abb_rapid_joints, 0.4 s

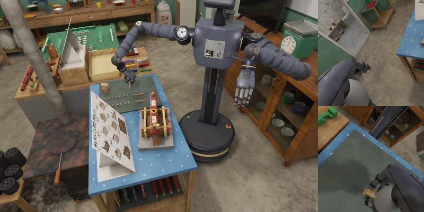R joints 47 97 -73 88 115 -82 -136, 288 -578 56, 10 -18 -98, -49 85 -21, 2, tips 15 34 124, 16 58 125, 6 44 68, -10 40 60, -21 39 54. L joints 81 50 -58 118 63 -98 58, 520 199 297, 0 0 -100, -100 0 0, 96, tips 15 12 123, 21 -106 124, 4 -106 125, -13 -107 122, -28 -104 102. Torso joints 662. Base. Camera 1402 176 957, -68 -32 -65, -38 92 -5
T_ROB_R: MoveAbsJ [46.7,96.9,-72.9,87.5,115.4,-81.7,-135.6], vmax, fine, tool0;
T_ROB_R: g_MoveTo 2.2;
T_ROB_R: Set_thumb [14.9,33.8,123.7];
T_ROB_R: Set_index [15.8,57.8,125.1];
T_ROB_R: Set_middle [6.3,44.0,67.6];
T_ROB_R: Set_ring [-10.0,40.1,59.6];
T_ROB_R: Set_little [-21.0,39.4,54.0];
T_ROB_L: MoveAbsJ [81.2,50.0,-57.7,118.3,63.0,-98.1,58.3], vmax, fine, tool0;
T_ROB_L: g_MoveTo 96.0;
T_ROB_L: Set_thumb [15.1,12.0,123.1];
T_ROB_L: Set_index [21.1,-105.7,124.2];
T_ROB_L: Set_middle [4.0,-106.2,125.3];
T_ROB_L: Set_ring [-12.5,-106.9,121.6];
T_ROB_L: Set_little [-28.1,-104.4,102.2];
Set_torso [662.3];
Set_base [0.0,0.0,0.0];

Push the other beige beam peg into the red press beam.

T_ROB_R: MoveAbsJ [53.4,103.3,-72.1,101.9,118.4,-79.7,-112.9], vmax, fine, tool0;
T_ROB_R: g_MoveTo 0.0;
T_ROB_R: Set_thumb [15.9,47.0,119.3];
T_ROB_R: Set_index [17.8,45.1,120.5];
T_ROB_R: Set_middle [6.3,44.1,64.6];
T_ROB_R: Set_ring [-10.0,41.1,56.6];
T_ROB_R: Set_little [-21.0,40.4,52.0];
